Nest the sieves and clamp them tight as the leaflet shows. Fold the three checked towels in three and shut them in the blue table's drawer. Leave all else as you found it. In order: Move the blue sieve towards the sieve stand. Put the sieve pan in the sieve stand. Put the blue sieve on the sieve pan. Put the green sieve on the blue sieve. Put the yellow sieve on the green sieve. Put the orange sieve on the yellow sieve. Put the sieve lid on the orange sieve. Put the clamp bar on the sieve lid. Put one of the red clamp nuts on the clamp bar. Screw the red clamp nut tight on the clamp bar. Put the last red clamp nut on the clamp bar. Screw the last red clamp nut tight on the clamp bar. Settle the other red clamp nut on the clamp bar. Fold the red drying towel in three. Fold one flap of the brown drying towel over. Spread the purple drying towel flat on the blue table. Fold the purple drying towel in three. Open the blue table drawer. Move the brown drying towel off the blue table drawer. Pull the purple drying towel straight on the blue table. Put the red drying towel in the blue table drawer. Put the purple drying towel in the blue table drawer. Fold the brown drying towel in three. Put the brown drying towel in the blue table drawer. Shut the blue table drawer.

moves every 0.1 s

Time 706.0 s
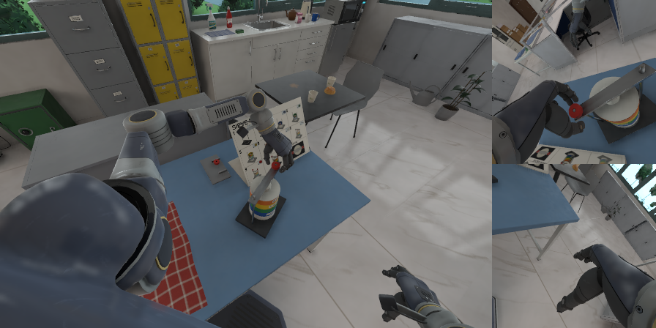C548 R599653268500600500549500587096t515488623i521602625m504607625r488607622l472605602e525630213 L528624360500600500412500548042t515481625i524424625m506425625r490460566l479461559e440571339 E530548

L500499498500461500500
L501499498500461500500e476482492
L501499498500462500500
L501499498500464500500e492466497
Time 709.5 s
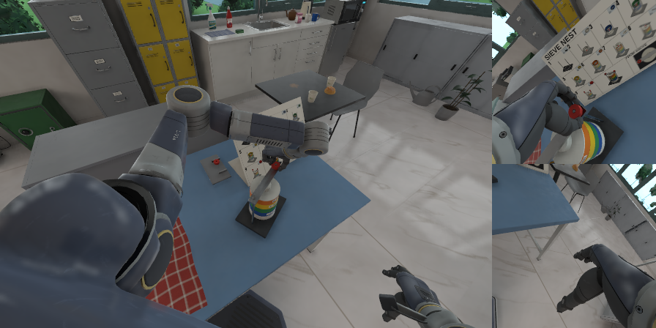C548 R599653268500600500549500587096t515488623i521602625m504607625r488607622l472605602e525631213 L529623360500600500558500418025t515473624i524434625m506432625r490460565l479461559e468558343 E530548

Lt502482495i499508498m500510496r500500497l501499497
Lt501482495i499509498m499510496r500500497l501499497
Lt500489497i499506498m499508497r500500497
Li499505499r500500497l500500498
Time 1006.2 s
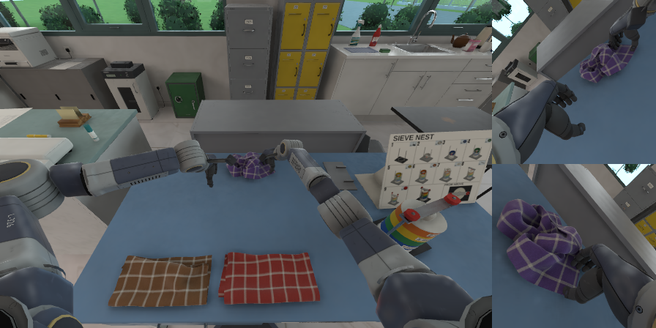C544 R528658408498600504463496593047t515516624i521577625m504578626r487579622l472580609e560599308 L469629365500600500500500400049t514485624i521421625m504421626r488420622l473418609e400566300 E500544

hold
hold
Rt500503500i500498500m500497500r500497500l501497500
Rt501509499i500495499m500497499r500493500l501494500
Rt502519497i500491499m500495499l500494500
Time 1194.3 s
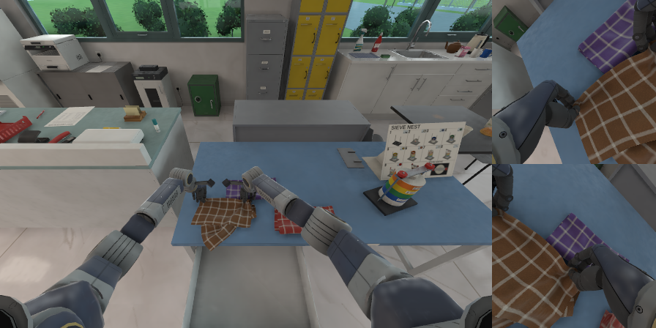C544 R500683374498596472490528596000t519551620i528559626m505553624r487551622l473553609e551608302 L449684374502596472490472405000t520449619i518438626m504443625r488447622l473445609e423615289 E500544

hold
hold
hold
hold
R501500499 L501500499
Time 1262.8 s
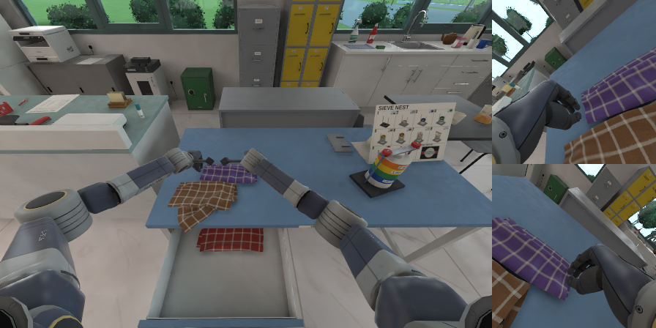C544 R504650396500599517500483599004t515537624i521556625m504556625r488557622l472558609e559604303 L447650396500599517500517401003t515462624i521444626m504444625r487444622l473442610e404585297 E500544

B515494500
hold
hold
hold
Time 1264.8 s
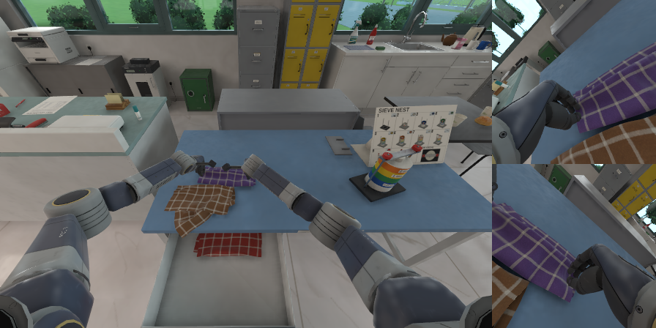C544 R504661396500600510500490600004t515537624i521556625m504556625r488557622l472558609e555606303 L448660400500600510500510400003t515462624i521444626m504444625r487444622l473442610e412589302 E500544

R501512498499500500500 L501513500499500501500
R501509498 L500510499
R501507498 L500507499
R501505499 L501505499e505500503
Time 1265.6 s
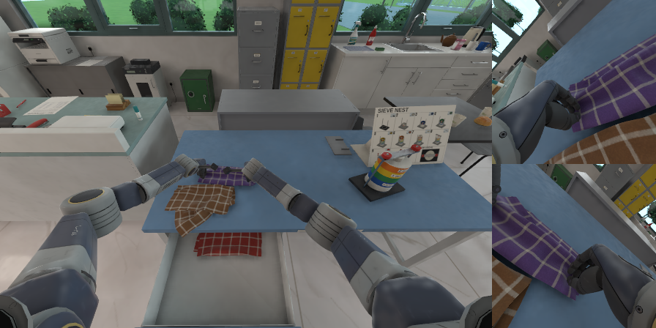C544 R504666397499600509500491600002t515538624i521556625m504555625r488557622l472558609e553606305 L449666402500600509500509400002t514461624i521444626m504444625r487444622l473442610e417591305 E500544

R510506505t500499501 L510506502t502502501
R515506505t500499501 L515506502
R520506504m500502501 L520506500i501501500
R525506502 L523506498t504504502m500501501
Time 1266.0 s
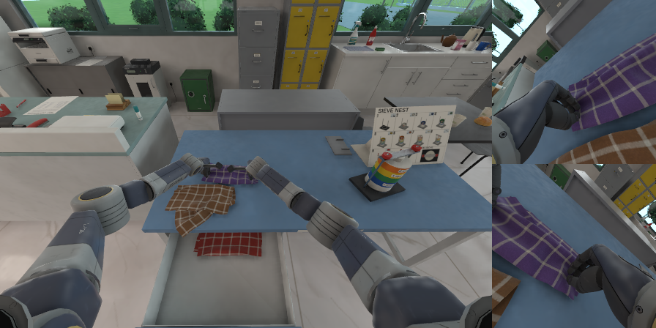C544 R509666400499600509499491600000t517540624i521556625m504555625r488557622l472558609e555606305 L454666403499600509500509400001t513460623i521444626m504444625r487444622l473442610e421591307 E500544

R527506500t498497501 L526506497
R529506500m499502501e517503496 L528506497t505505502m500501500
R529506499t497496501e517502496 L528506496t505506502
R529507499e516503495 L527506496
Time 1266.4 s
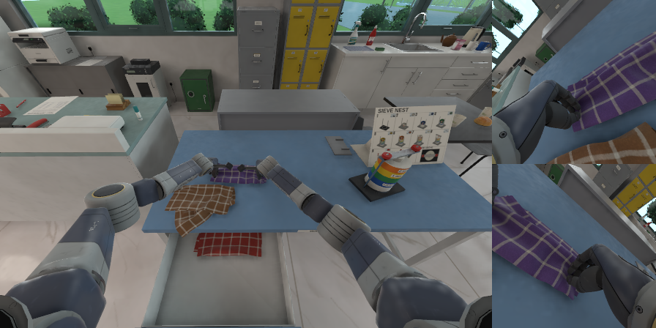C544 R519666400499600510500490600001t516540624i521556625m504556625r488557622l472558609e562607303 L464666403500600509500509400000t514460624i521445626m504445625r487444622l473442610e426591309 E500544

R529507499t497495501m500502501 L527506496
R529507499 L527506496t505506502
R529507499t497494501 L527506496t505507502m500499500
R529507498 L527506496t505507501e518500504
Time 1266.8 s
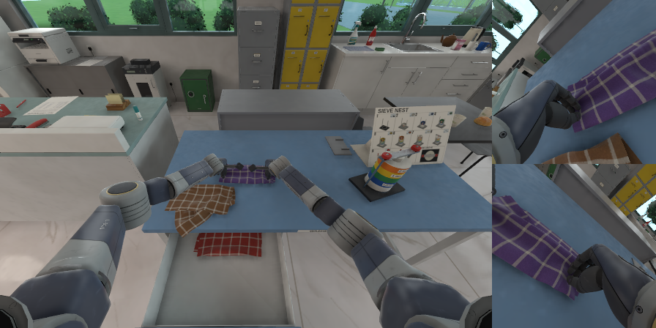C544 R529666401499600510499490600001t516539624i521556625m504556625r488557622l472558609e568609301 L473666403499600509500509400001t514461624i521445626m504445625r487444622l473442610e433591311 E500544

R529507498 L527506495e519500504
R529507498 L527506495e520502503
R529507498t497494501 L527506495t505507502e520502502
R529507497 L527506495i499500500
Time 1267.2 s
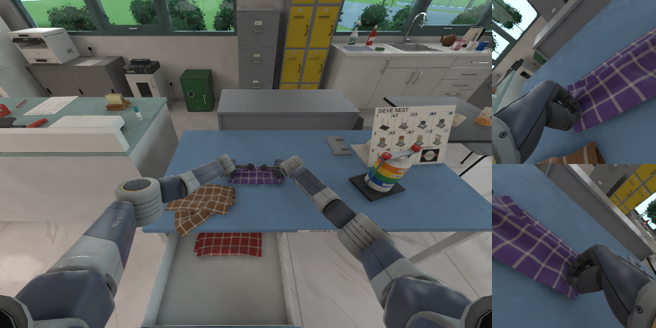C544 R540666401499600510500490600002t515538624i521556625m504556625r488557622l472558609e574610298 L484666402500600509500509400002t515462624i521445626m504444625r487444622l473442610e440590312 E500544

R529507497m501502501 L526506495
R528507498t497495501 L526506495t504506502
R525507498 L523506495
R521507498m500501501 L519506496
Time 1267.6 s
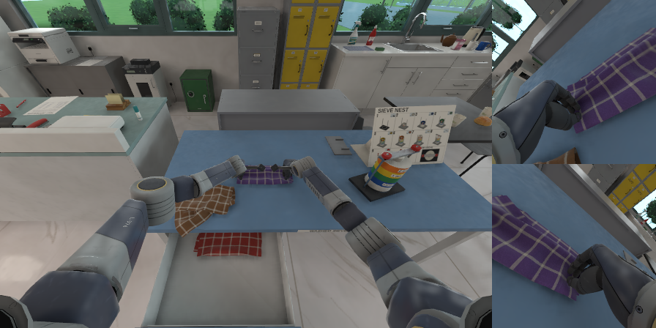C544 R551666401499600510500490600003t515538624i521556625m505556625r488557622l472558609e578610296 L496666400499600509499509400003t516462624i521445626m504444625r487444622l473442610e448590313 E500544

R515507497 L513506497
R510507497m499501501 L508506497
R505507498 L504506497
R503507498 Lt503506502
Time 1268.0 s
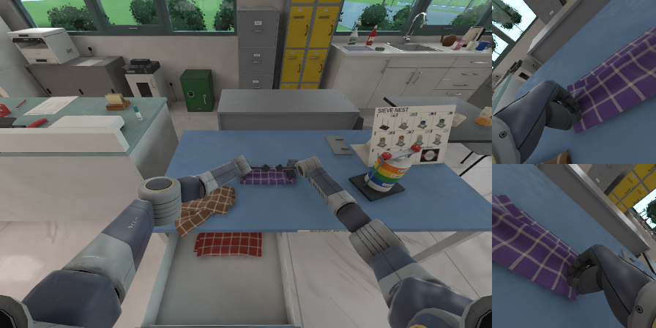C544 R555666401499600510500490600003t515538624i521556625m504556625r488557622l472558609e580610295 L499666400499600509500509400003t516462624i521445626m504444625r487444622l473442610e451590313 E500544

hold
Rt498496501
Lt503507502
R504507497 L502506497
R505506496 L503506497
R505506494498500500500 L505505495499499499500
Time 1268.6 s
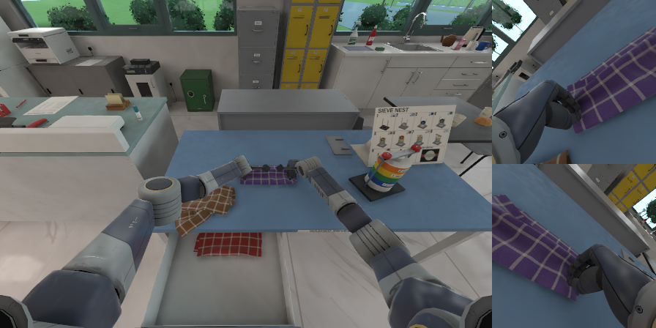C544 R556666400500600510500490600003t514538624i521556625m504556626r488557622l472558609e580610295 L500666400499600509499509400003t515462624i521445626m504444625r487444622l473442610e451590313 E500544

R506505492 L505505493498499499500
R506505489497501500500t499496501 L505504490498500500500
R505504487 L504504487
R504504486498500500500e507503493 L502504486499500500500
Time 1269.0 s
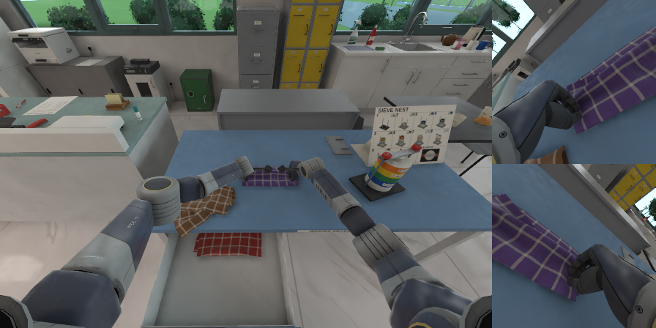C544 R557666397500600508500492600004t514537624i521556625m504556626r488557622l472558609e582612292 L501666397500600507500507400003t516462625i521445626m504444625r487444622l473442610e449590312 E500544

R502504487498500500500t500496501 L501504488498500500500t501507502
R501504490 L500504491
R500504493t501497501 L500504493t500507501
hold
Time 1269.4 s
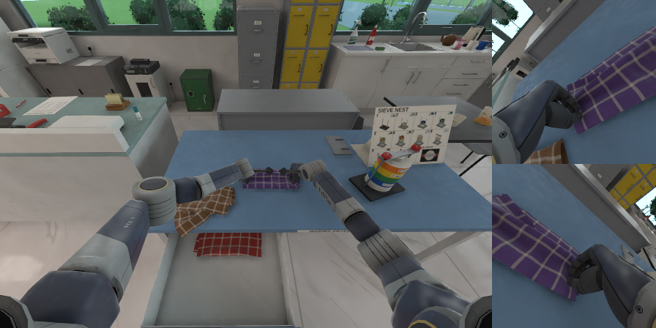C544 R558666393499600507500493600004t514537624i521556625m504556626r488557622l472558609e584613289 L502666393500600505500505400003t517462625i521445626m504444625r487444622l473442610e447590312 E500544

Rm500500501 Lt499507501
Rt501497501m501500500
Rm500501500 Lt498506501
Rm500501500
hold
R500504498t501497501
Lt498505502
Rm500500501 B498500500
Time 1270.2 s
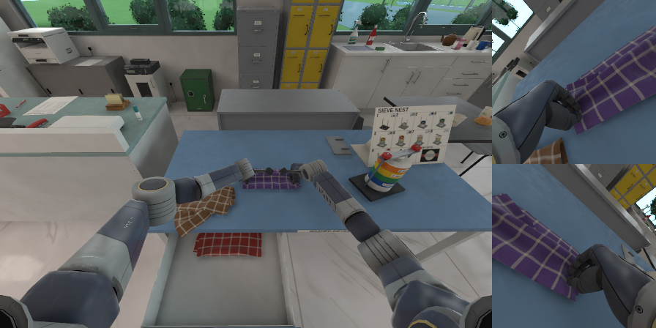C544 R558666393499600506500494600003t515537625i521556625m504556625r488557622l472558609e584613289 L502666393500600505500505400004t516463624i521445626m504444625r487444622l473442610e447591312 E500544

B488500500
B472500500
R500504493499500499500t501496501 Lt498507501 B457499500
Rt501496501 Lt499509502i501500500 B448499500
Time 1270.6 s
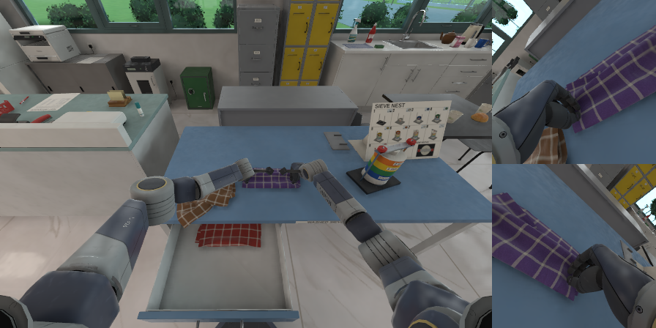C544 R558666392500600506500494600002t515539624i521556625m504556625r488557622l472558609e584613287 L502666392500600505500505400001t514460624i521444626m504444625r487444622l473442610e447590310 E500544

Lm500501500 B445499500
Rm499500500 Lt500507501 B448499500
B457499500
Lt501504501 B470499500
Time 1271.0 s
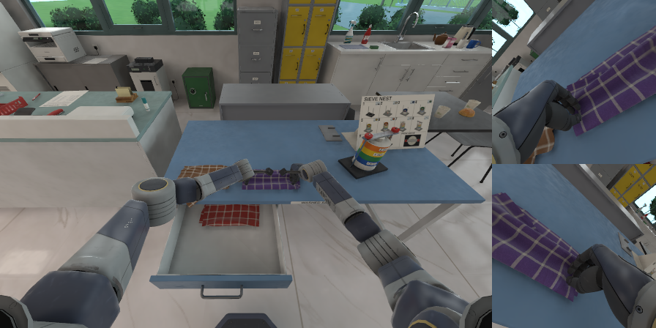C544 R558666394500600506500494600003t516538625i521556625m503555625r488557622l472558609e584613293 L502666394500600506500506400006t514465625i521445626m504445625r487444622l473442610e447591316 E500544

Rt500497500m500501500 Lt501503501m500499500 B486500500
hold
Lt501502500
R500504501t500498501 Lt502500500
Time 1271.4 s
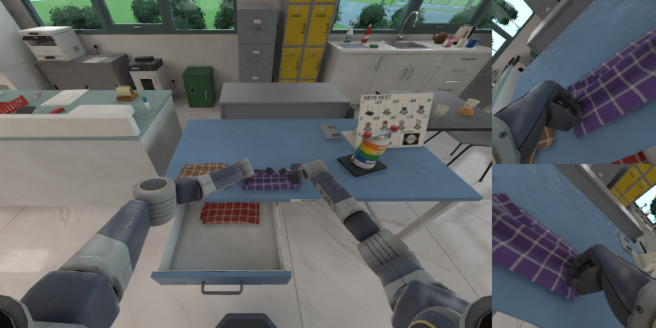C544 R558666393500600506500494600004t515536624i521555625m504555625r488557622l472558609e584613290 L502666393500600505500505400008t513467625i521445626m504444625r487444622l473442610e448591312 E500544

Rt500499500i500501500r500499500l500499500 Lt502498500
Rt500505499i500499500m500500501r500494500l500495500 Lt503497500
Rt501509497i499496499m501499500 Lt503497500
Rt501509497m501498499l501496500 Lt503497499
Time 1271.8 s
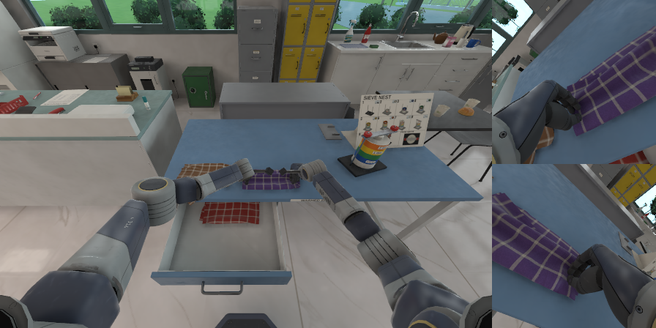C544 R558666393500600506500494600000t516542623i521553625m504554624r487551622l472554609e584613290 L502666393500600505500505400005t514464625i521445626m504444625r487444622l473442610e447591313 E500544

Rt500506498 Lt502497499
Rt500502499 Lt502498499
R500500499500500500500t500502500 L500500499t502498500
Ri500499500 Lm500501500
R500500499t501502500m500500501
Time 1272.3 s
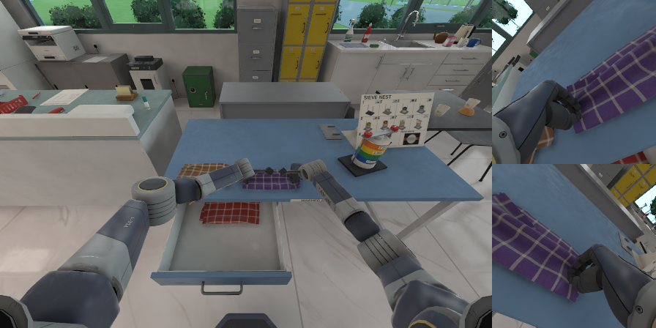C544 R558666393500600506500494600000t515543623i520553625m505553624r488551622l473553609e584613289 L502666393500600505500505400003t516462624i522444626m504444625r487444622l473442610e447590312 E500544

Rr500499500 L499500499
Rt501500500l500499500
Ri500499500
R500501499499500500500t500499501 L499500499499500500500t500501500i499499500m500499500r500499500
R500501499493500500500t500498501i500501500m500501501r500501500l500501500 L499501499493500500500
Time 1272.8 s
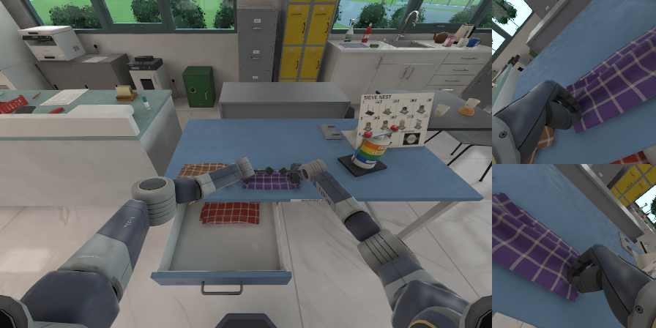C544 R558666393500600504500496600000t515542624i521553625m505553624r488550622l473552609e584613289 L502666393500600503500503400003t516461624i521444626m504444625r487443622l473442610e447590312 E500544

R500502498486500500500t500495501i500504500m499504501r500506500l500505500 L500502499488500500500t500504500i500497500m500497500r500497500l500497500
R500502497485500500500t500494501i500505501m499506501r500508500l499510500 L500502498487500500500t499504500m500497500
R500501495487500500500i500505501r500508500l499508500 L499501496488500500500t499506500i500495499m500495500r500497500l500496500
R500501494487500500500t500494500i501507501m500508501r500507500l500506500 L499501494488500500500i500494500m500494501r500497500l500497500
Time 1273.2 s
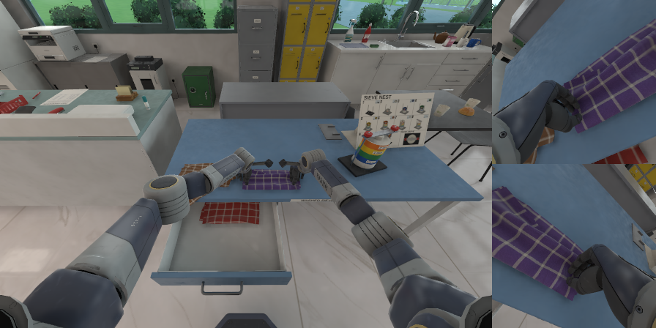C544 R558666392500599485500515599007t515536625i521557625m504558625r488558622l472561609e581606297 L502666392500599485500485401011t515467624i521441625m504440625r487440622l473438610e455589312 E500544

R500501493488500500500t500496500i501506500l501503500 L500500492488500500500t499504500i500493500m500493500r500496500l500496500
R499501491492500500500t500494500i501510500m500509501r500505500l501505500 L500500491492500500500t500503500i500493500m500493500r500496500l500496500
R499501491495500500500t500497500m500507501l500504500 L499501490496500500500t500504500i500492500m500492500r500495500l500495500
R500501490t500495500i500510500m500509501r500505500l500506500 L498501490498500500500t500504500i500492501m500493501r500496500l500496500
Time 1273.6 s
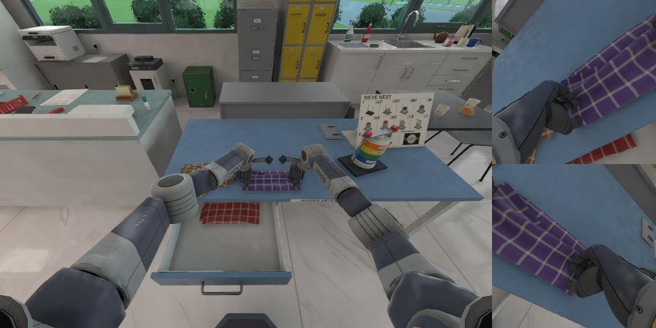C544 R558665389500597475500525597021t515530625i521566625m504566625r488564622l473566609e578603301 L502665389500597475500475403024t515471624i521432624m504432624r487434622l473432610e460588312 E500544

R500502490t500496500i500508500m500508501r500505500l500505500 L498501490t500506500i500491501m500492501r500494500l500495500
R500502490500500499500t500494500i500508500m500509500r500506500l500505500 L498501490500500500500m500494501
R500502490501500499500t500494500i500507500m500508500r500505500l500505500 L498502490501500501500t500506500i500492500m500493501r500495500l500495500
R500503490501500500500t500495500i500507500m500507500r500504500l500505500 L499503489502500501500
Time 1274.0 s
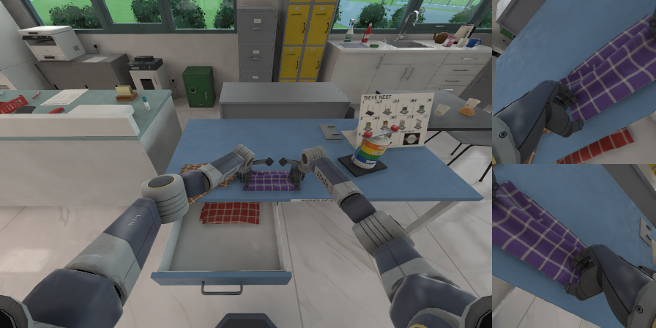C544 R558665386500597477500523597037t515523625i521576625m504576624r488571622l473573610e581605298 L502665386500597477500477403038t515477624i521424625m504424625r487428622l473427610e454589313 E500544

R500503490501500500500t500494500i500507500m500507501r500505500l500506500 L499503489t500505500i500494500m500494500r500495500l500495500
R500503490501500500500r500504500 L498503490501499500500
R500503490501500500500t500494500i500505500m501506501r500506500l500505500 L498503490502499500500t500505500i500495500m500494500r500495500l500495499
R500503489502500500500 L498503489502500500500e488500500
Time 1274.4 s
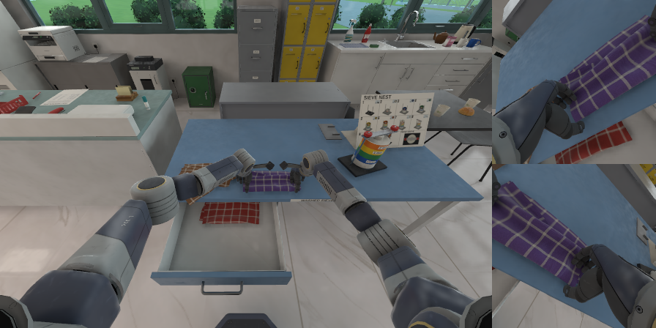C544 R558664383500598480500520598050t515517625i521583625m505582625r487577622l473579610e584609294 L502665383500598481500481402050t515483624i521418625m504418625r487423622l473421609e448590313 E500544

R500504489503500500500t500495500i500504501m500505501r500505500l500505500 L499503489503500500500t500505500i501496500m500495500r500495500l500495500
R500504489504500500500 L499503489504500500500i501498501m500497501l500496500
R500504489503500500500t500495500i500503500m500505500r500505500l500505500e506508488 L499503489504500500500t500506500i500497501m500495501r500495500l500497500
R500504489503500500500m500503500e506507488 L499503490503500500500m500497501l500497500
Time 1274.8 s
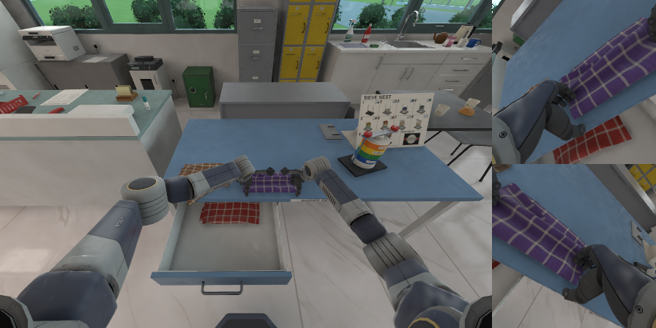C544 R558665380500599487500513599059t515513625i521587625m504587625r487582622l472584610e586613288 L502665380500599487500487401059t515487624i521413625m504414625r487418622l473417609e442590312 E500544

R500504490503500500500t500495500i500503500m500504501r500505500 L499504490504500500500t500506500i500497500m500496500r500495500
R500505490504500500500l500503500 L499504490505500500500
R499505489505500500500m500501501 L499504489505500500500
R499504492i499499500m499498501 Li500501500m500501501l500499500
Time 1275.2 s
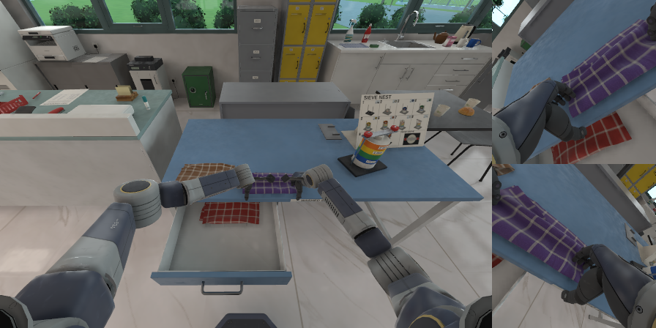C544 R558665377501600495499505600068t515508625i521590625m504592625r487586622l472589609e588617281 L502666377500600494500494400068t514493624i521410625m504409625r487414622l473414609e438591311 E500544

Ri500498500m499496501 Li500502500
R500503498i500497500m500495500 Li500503500m500503501
Rm500495500 Li500503500l500499500
Ri500498500 Lm500504500
Rm500496501 Ll500499500
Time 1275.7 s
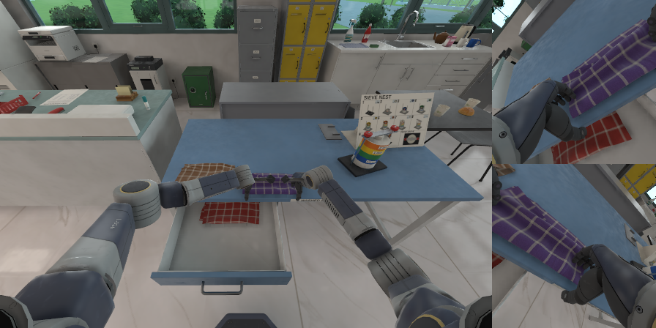C544 R558666377500600496499504600065t515508625i521587625m504588625r487586622l472589609e588618280 L502666377500600495500495400066t514493624i521413625m504411625r487414622l473412609e437591311 E500544

Lm500504500l500499500
R500503497500501500500i500499500m500499500r500499500l500499500 L499503497501500500500t501499500i500501500
R500506496506501500500m500498500r500500499 L499505496507499500500
R500508494513500500500i500501500l500501500 L499507494513499500500
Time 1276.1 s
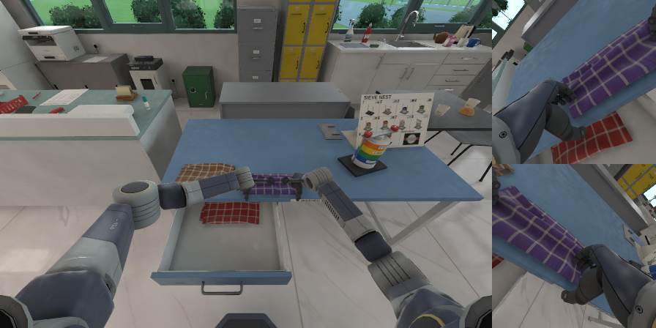C544 R558666376501600500500500600063t515508625i521586625m504586625r487586622l472588609e588620277 L502666377500600500500500400064t515493624i521414625m504414625r487414622l473411609e437592310 E500544

R500509492517500501500i500501500m500499501r500501500l500501500 L499508492517500500500m499501501e493511494
R500510493517500501500 L499509493518500500500i499500500e495513493
R500510494517500500500 L500509493518500499500e497516491
R500510494518500500500 L500509493518500499500e500518490
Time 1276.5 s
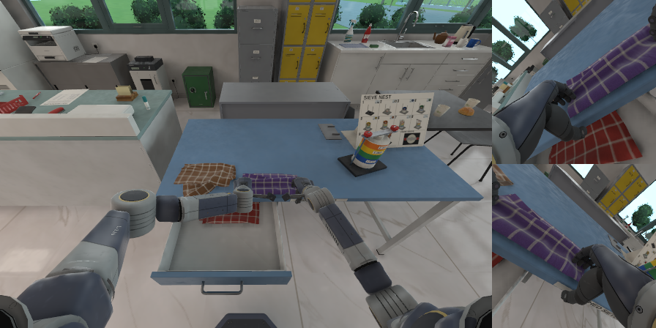C544 R558668376500597523500477597064t515508625i521586625m504588625r487587622l472589609e583629262 L502668376499597523500523403064t515492624i521414625m504413626r487414622l473411609e434597308 E500544

R500509493517500500500m500497500 L500509493517500499500m500502500e502517490
R500509493516500500500i500499500r500499500 L500509493516500500500m500503500
R500508494516501500500t501504500i500497500m500498500r500495500l500495500 L500508493516500500500i501501500m500504500
R500507494516501500500t501500500i500499500m500497500r500499500l500499500 L500508493516500499500r500501500l500501500
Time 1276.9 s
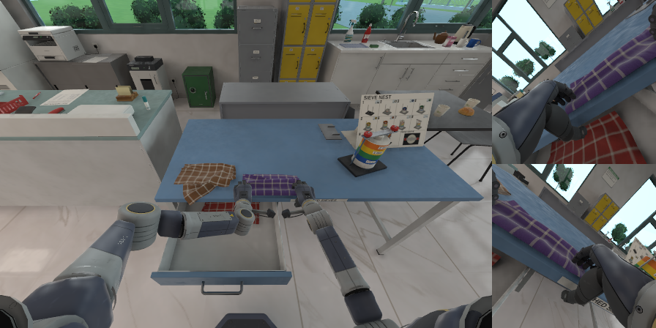C544 R558671374500586550500450586064t515509625i521586625m504589625r487585622l472587610e571635249 L502672374499587550500550413065t515492624i521413625m503412626r487413622l473411609e435605303 E500544

R499506494516500500500t500503500i500497500m500498500r500496500l500496499 L500507493516500499500
R498506493516499500500t500499500i500499500m500497500r500501500l500502499 L501507492516501499500t500498500i500503500m500504499l500501500
R499506492515500500500t500503500i500498500m500499500r500497500l500498500 L501506493516501499500t500495500m500501499r500505500l500504500
R501505492513500500500t500502500i500497500m500497500r500499500 L501505493514500499500t500497500m500503499r500502500l500503500
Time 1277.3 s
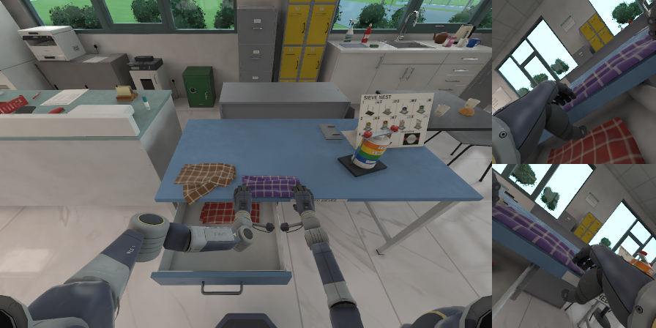C544 R557673373500572569500431572061t515510625i521585625m504587625r487583622l472585609e559637243 L502674373500572569500569428062t515490624i521414625m504413625r487416622l473414609e440611299 E500544

R502503494509500500500m500495500l500499500 L501502494509500500500t500494500i500504500m500502500r500504500l500504500
R502500496t500503500i500494500r500497500l500497500 L501499495t500485499i500509500m500505500r500503500e504500501
R501498497t500503500m500495500 L501498496t500497500i500506500l500502500
R500497497t500504500i500495500m500495500r500495500l500495500 L500498497t500499500i500505500m500505500r500504500l500504500
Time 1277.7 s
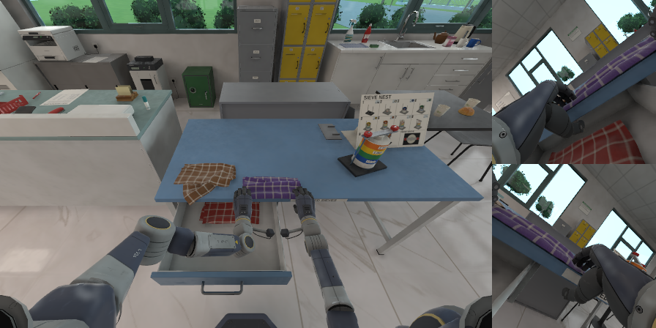C544 R558673371499567575500425567055t515513625i521582625m504584626r487581622l472582609e557637242 L502673371500567575500575433047t515480624i521418625m504417625r487420622l473418609e442612299 E500544

R500497497t500504500i500495500m500495500l500497500 L500498497i500505500m500505500
R500498497t500504500i500495500m500494500r500495500l500496500 L500497497t500498500m500505500r500505500l500505500
R500498497t500504500i500495500m500494500r500496500l500497500 L500497497i500505500m500505500
R500497497t500504500i500495500m500494499r500495500l500495500 L499498497t500497500i500505500m500505500r500506500l500505500
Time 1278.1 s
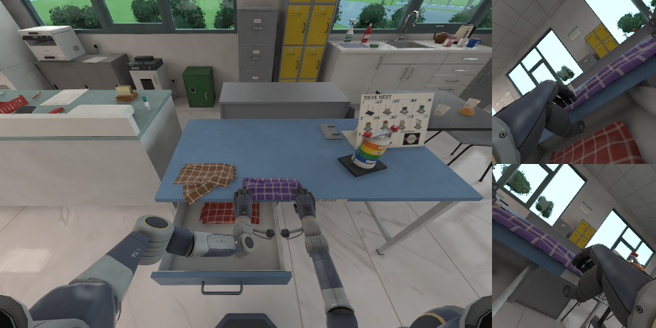C544 R558672371499567574500426567046t515518625i521578625m504580626r487576622l472578609e556637241 L502672371500567574500574433045t515481624i521422625m504421625r487424622l473423609e441612299 E500544

R500497497t500504500i500495500m500494499r500496500 L499498497t500497500i500505500m500505500
R500497497t500504500i500495500m500494500r500495500l500495500 L500497497t500497500i500505500m500505500r500505500l500505500
R500497497t500504500i500495500m500495500r500496500 L500497497t500497500i500505500m500505500
R500497497t500504500i500495500m500494500 L500498498t500497500i500505500m500505500
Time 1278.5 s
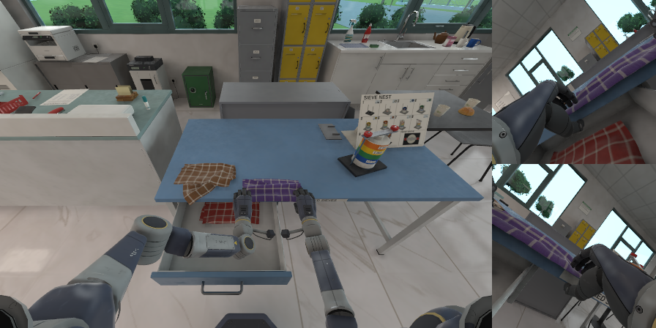C544 R558671370500567574500426567035t516523625i521572625m504574626r487570622l472571609e555637240 L502671369500567574500574433035t515478624i521428626m504427625r487431622l473429609e440612299 E500544

Rt500502499i500499499m500498499r500497500l500497500 L500498498t500497500i500505500m500505500
Rt500511498i500494499m500496499r500496500l500496500 Lt500492499i500506499m500503499r500503500l500503500
Rt500503500i500498500m500498500 Lt500499501i500502500m500503500r500501500l499500500
Rt500509498i500494499m500496499 Lt500495499i500505499m500503499r500505500l500505500
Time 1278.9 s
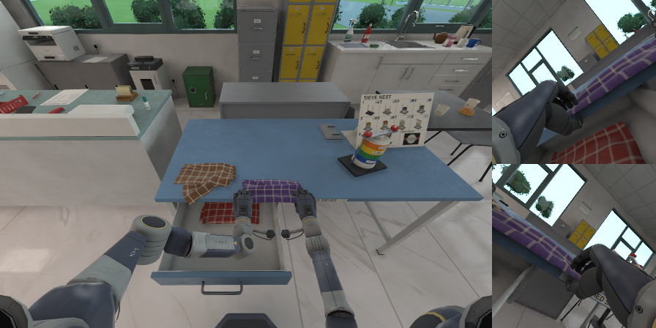C544 R558671369499567574500426567024t516531624i521568625m504570625r487566622l472567609e555637240 L502671369500567575500575433026t516472624i521431625m504431625r487433622l473431609e440611299 E500544

Rt499498501i500498500m500497500r500500499l501500500 Lt499500500i500503500m500503500r500501500l500501500
R500500498t500499500i500499500m500499500r500498500l500499500 Lt500496499i500503499m500502499r500504500l500504500
R500500497t500505499i500496499m500497499 L500500498t500500501i500503500m500503500r500502500l500502500
R500500497t500500501i500496500m500494499r500498500l500498500 L500499497t500498501i500505500m500506500
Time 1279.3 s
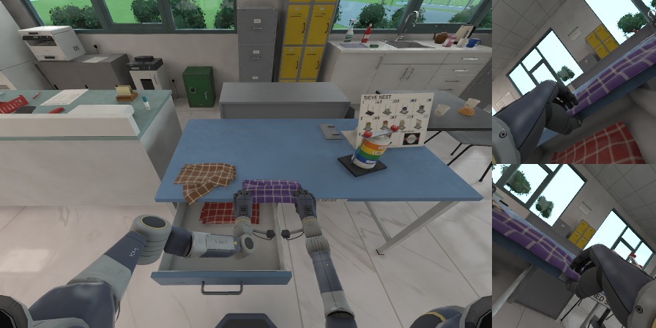C544 R558671369500567574500426567022t515532623i521567625m504570625r487565622l472566609e554637239 L502671369500567575500575433023t515470624i521432625m504432625r487437622l473434609e440611299 E500544

R500499497t500501501m500495500r500495500l500496500 L499499497t500498501i500505500r500503500l500503500
R500498497t500500501i500496500m500495500r500496500 L499499497t500496500i500507499m500507499
R500498497t500504500i500495500m500494500r500494500l500495500 L500498497t500493498m501504498r500504500l500504500
R501498497t500504500i500495500m500494499 L500498497t502478492i499513496m501508497r500504500l500504500
